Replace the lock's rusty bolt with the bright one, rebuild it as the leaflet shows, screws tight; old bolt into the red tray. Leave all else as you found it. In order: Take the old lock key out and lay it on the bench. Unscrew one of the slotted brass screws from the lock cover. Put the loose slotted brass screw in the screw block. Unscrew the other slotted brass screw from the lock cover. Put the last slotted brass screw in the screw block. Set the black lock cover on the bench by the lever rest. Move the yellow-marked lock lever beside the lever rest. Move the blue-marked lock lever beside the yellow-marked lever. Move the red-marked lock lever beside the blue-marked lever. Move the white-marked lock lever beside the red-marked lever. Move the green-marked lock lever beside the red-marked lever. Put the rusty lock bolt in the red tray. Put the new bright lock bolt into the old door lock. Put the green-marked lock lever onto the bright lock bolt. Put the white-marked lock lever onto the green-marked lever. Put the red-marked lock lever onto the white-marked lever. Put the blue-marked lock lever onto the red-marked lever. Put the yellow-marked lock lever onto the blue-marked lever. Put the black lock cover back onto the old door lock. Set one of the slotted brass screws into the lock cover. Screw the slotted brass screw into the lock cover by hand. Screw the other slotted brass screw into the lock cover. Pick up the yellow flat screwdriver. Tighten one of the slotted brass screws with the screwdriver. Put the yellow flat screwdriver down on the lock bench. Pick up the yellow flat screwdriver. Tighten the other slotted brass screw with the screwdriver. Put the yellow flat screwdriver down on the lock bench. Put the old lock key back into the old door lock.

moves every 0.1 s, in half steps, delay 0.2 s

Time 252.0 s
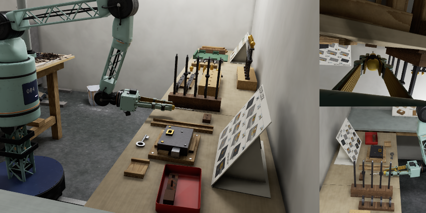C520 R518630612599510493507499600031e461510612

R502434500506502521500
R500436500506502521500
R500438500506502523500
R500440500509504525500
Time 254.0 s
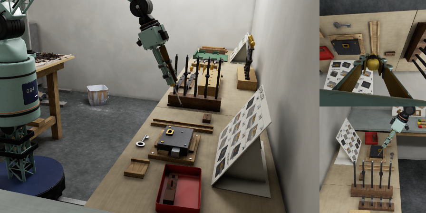C520 R519587578541590487541495591031e409422614

R502506401512520537500
R504508405516520535500
R501512415515518529500
R501520436512514521500
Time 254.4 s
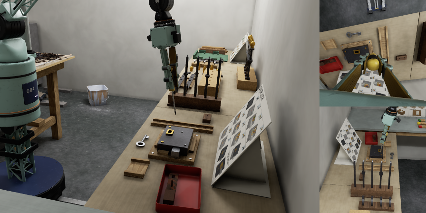C520 R520587559515599492553499585031e416432603

R502524462507508511500
R500524482
R500520496498500500500
R498510500
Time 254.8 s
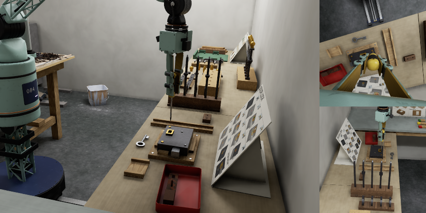C520 R520590547500600501561499580031e425449590

R500506500
hold
hold
hold
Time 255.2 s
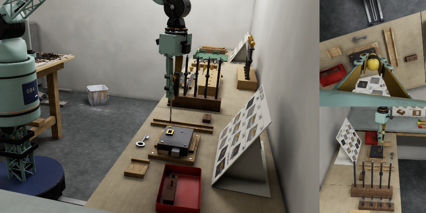C520 R520592547500600500560500580031e426450590

R498506500500502500500
R498512500500504500500
R500516500
R500514500500502500500
R500512500
